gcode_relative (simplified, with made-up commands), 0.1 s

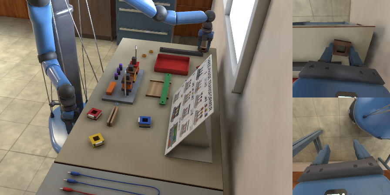R 316 -300 648, 0 0 -100, -63 78 0, 75. L 499 668 799, 0 0 -100, 95 32 0, 49. Base. Camera 1268 -906 1672, -49 63 -61, 77 64 4

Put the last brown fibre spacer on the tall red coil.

T2 G91 G1 X0.0 Y0.2 Z7.5 A0.0 B0.0 C0.0 S39.5
